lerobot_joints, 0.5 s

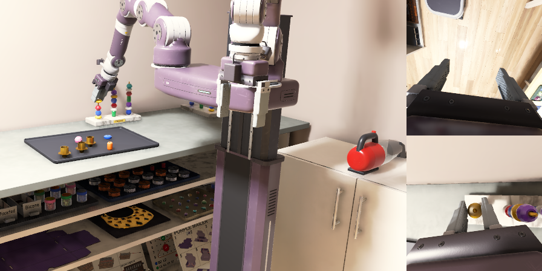R joints 102 69 1 80 92 11 71, -17 -774 117, 8 -53 -85, -99 -16 1, 30. L joints 34 12 12 119 0 37 -34, 324 364 309, 0 0 -100, 0 100 0, 94. Torso joints 869. Base. Camera 1077 1025 534, -67 -69 -26, -72 69 5
{"right_j1.pos": 101.5, "right_j2.pos": 68.8, "right_j3.pos": 1.0, "right_j4.pos": 79.8, "right_j5.pos": 91.5, "right_j6.pos": 10.5, "right_j7.pos": 70.7, "right_grip.pos": 32, "left_j1.pos": 33.8, "left_j2.pos": 11.7, "left_j3.pos": 12.4, "left_j4.pos": 119.3, "left_j5.pos": 0.1, "left_j6.pos": 36.7, "left_j7.pos": -33.9, "left_grip.pos": 100, "t1.pos": 868.9, "forward.pos": 0.0, "left.pos": 0.0, "turn_left.pos": 0.0}

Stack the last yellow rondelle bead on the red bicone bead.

{"right_j1.pos": 101.5, "right_j2.pos": 69.9, "right_j3.pos": 2.9, "right_j4.pos": 77.3, "right_j5.pos": 94.4, "right_j6.pos": 10.5, "right_j7.pos": 67.6, "right_grip.pos": 23, "left_j1.pos": 33.7, "left_j2.pos": 11.6, "left_j3.pos": 12.4, "left_j4.pos": 119.4, "left_j5.pos": 0.0, "left_j6.pos": 36.7, "left_j7.pos": -33.8, "left_grip.pos": 100, "t1.pos": 868.9, "forward.pos": 0.0, "left.pos": 0.0, "turn_left.pos": 0.0}
